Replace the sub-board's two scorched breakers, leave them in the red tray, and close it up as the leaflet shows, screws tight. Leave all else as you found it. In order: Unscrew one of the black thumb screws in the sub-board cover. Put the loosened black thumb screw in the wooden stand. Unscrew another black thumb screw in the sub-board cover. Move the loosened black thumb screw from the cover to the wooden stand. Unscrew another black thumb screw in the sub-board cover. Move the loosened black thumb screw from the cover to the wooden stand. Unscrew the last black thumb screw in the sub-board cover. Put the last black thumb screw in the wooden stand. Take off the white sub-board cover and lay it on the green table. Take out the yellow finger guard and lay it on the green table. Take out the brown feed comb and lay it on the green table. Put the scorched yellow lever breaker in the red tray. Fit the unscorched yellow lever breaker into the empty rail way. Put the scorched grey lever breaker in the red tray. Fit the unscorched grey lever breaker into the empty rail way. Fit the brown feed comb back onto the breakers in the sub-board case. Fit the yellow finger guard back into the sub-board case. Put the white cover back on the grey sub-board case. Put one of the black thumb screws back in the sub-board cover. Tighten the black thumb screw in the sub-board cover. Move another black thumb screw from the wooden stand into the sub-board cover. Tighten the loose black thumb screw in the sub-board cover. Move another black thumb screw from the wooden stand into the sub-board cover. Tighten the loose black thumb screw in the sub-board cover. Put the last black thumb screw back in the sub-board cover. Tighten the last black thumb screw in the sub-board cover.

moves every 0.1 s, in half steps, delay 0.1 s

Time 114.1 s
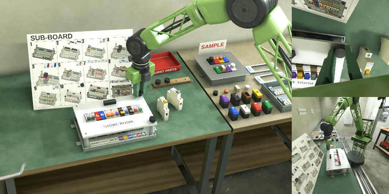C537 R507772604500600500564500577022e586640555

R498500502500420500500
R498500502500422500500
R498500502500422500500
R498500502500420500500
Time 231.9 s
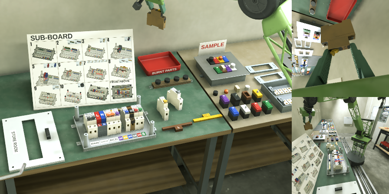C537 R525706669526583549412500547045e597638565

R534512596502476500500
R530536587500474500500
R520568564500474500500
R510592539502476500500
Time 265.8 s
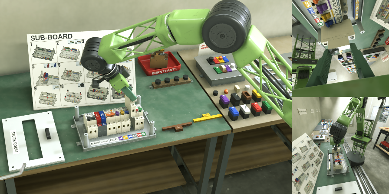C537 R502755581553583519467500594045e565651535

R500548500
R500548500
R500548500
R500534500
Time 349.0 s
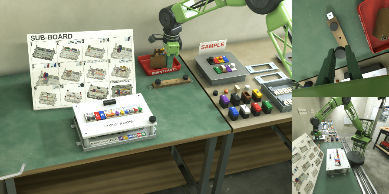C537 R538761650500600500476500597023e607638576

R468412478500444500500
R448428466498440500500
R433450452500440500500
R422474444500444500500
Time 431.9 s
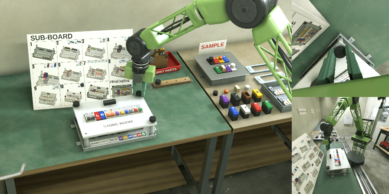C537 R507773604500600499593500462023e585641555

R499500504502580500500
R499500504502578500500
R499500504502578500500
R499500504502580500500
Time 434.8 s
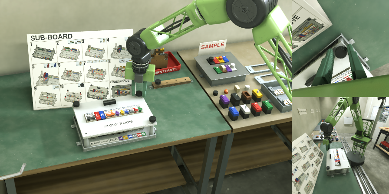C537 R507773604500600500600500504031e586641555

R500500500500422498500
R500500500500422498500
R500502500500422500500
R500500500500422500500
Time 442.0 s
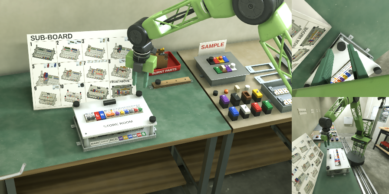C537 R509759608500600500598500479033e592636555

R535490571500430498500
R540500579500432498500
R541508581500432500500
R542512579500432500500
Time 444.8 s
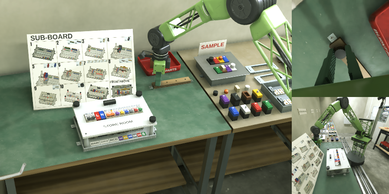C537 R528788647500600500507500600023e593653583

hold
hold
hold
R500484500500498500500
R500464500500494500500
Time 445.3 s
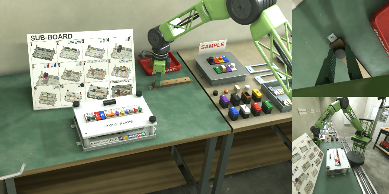C537 R528788647500600500507500600022e593653583

R500436500500478500500
R498416500500462498500
R497402495500452498500
R490400488500444500500
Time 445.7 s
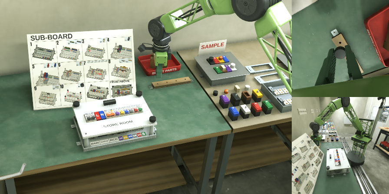C537 R528772646500600501486499599022e598645578

R480408469498438500500
R467422447498432500500
R452448430500434500500
R446470420500438500500
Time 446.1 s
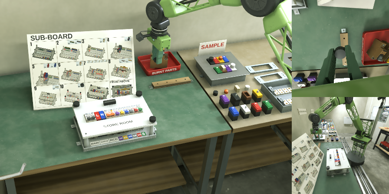C537 R523755640500600500446500584022e600639571

R441490415500444500500
R442502413500448500500
R440506411500450500500
R440504413500450500500
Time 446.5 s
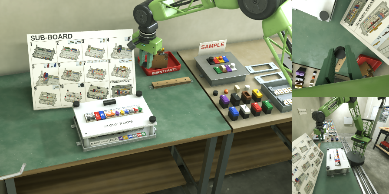C537 R509751619500600501412500548022e592636557

R442504413498450500500
R442504413498450500500
R442506413500450500500
R440506411500450500500
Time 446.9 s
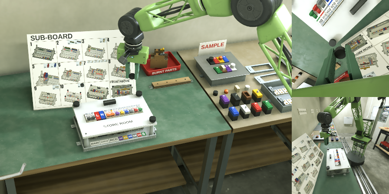C537 R496752599500600500401500511022e585637547

R440504411500450502500
R442504413500450502500
R442504413500450500500
R442506413498450500500
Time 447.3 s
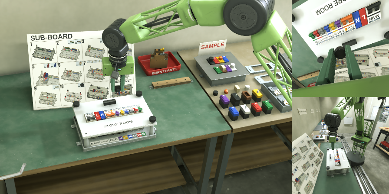C537 R483753580500600501404500472022e577640537

R442506413498450500500
R442504413500450500500
R440508411500450500500
R443516415500448502500
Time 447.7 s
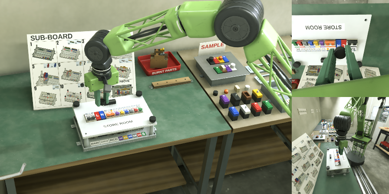C537 R470755560500600500422500438022e569644527

R452540432500442502500
R466566449500442500500
R481566473500458500500
R494548490500478500500
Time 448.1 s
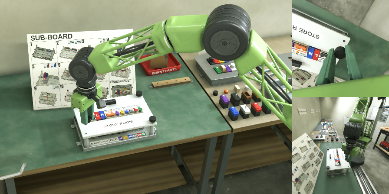C537 R461765546500600500454500411022e561651521

R500524500
R500508500500498500500
hold
R500500500
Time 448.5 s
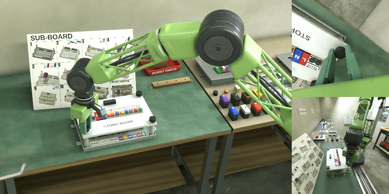C537 R461770546500600500460500408022e560652521

hold
R500504500
R500506500
R500508500
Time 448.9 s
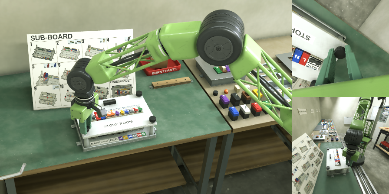C537 R460770546500600500460500408022e560653521

R500508500
R500508500
R500508500
hold
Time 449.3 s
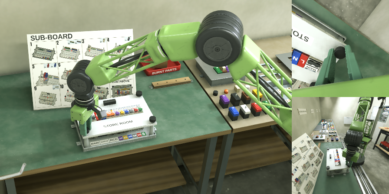C537 R460772546500600500460500408023e559653522

R500502500500500500500
hold
hold
R500502500500534500500
R500502500500568500500
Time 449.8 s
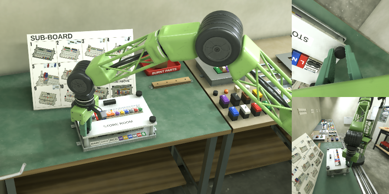C537 R460772546500600500457500410022e559653522

R500502500500578500500
R500502500500580500500
R500502500500580500500
R500502500500580500500
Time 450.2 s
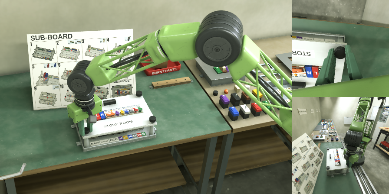C537 R460772546500600500414500450022e559653522

R500502500500580500500
R500502500500580500500
R500502500500578500500
R500502500500578500500
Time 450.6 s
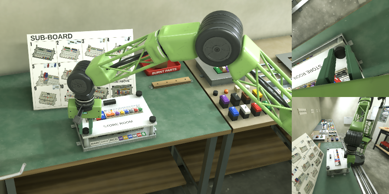C537 R460772546500600500400500508022e559653522

R500502500500580500500
R500502500500580500500
R500502500500578500500
R500502500500578500500
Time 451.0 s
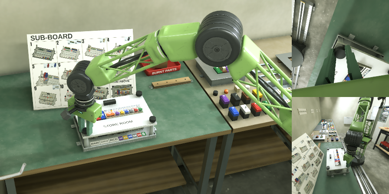C537 R460772546500600500423500564022e559653522

R500502500500580500500
R500502500500580500500
R500502500500578500500
R500502500500578500500
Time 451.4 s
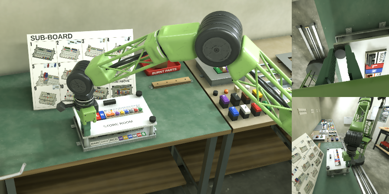C537 R460772546501600500466500594022e559654522

R500502500500580500500
R500502500500580500500
R500502500502578500500
R500502500502578500500
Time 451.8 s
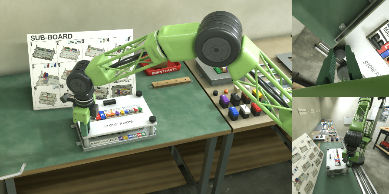C537 R460772546501600500533500594022e559654522

R500502500502580500500
R500502500502580500500
R500502500502578500500
R500502500502578500500
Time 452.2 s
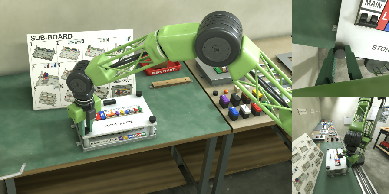C537 R460772546501600499581500558022e559654522

R500502500502580500500
R500502500500580500500
R500502500500578500500
R500502500500578500500
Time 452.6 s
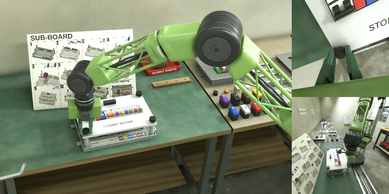C537 R460772546500600499600500501022e559654522

R500502500500580500500
R500502500500580500500
R500502500500578500500
R500502500500578500500
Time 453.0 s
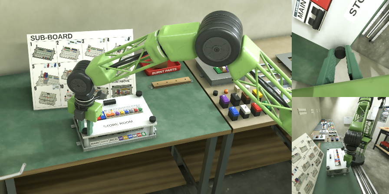C537 R460772546500600499583500444022e559653522

R500502500500580500500
R500502500500580500500
R500502500500578500500
R500504500500578500500
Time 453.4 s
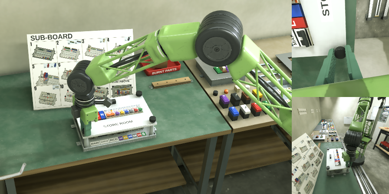C537 R460772546500600499536500407022e559653522

R500504500500574500510
R500504500500546500508
hold
R500498500
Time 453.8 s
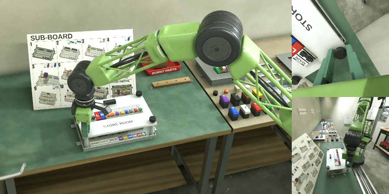C537 R461773546500600499493499400031e559653522

hold
hold
hold
R500500500500466500500
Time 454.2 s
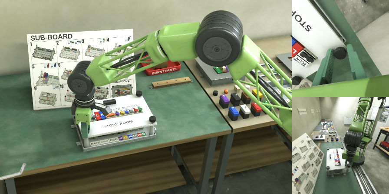C537 R461773546500600500494499400031e559653522

R500500500500432500500
R500500500500422500500
R500500500500422500500
R500500500500422500500
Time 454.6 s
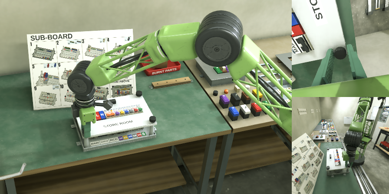C537 R461773546500600499547500412031e559653522

R500500500500422500500
R500500500500420500500
R500500500500420500500
R500500500500422500500
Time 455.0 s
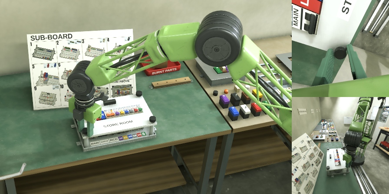C537 R461773546500600499589500455031e559654522

R500500500500422500500
R500500500500422500500
R500500500500422500500
R500500500500420500500
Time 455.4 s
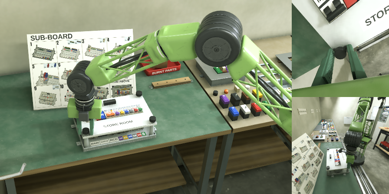C537 R461773546500600499599500514031e559654522

R500500500500420500500
R500500500500422500500
R500500500500422500500
R500500500500422500500
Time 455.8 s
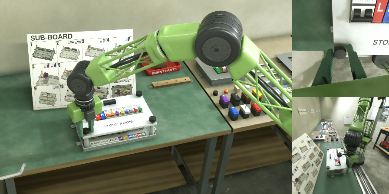C537 R461773546500600500573500568031e559654522

R500500500500422500500
R500500500500420500500
R500500500500420500500
R500500500500422500500
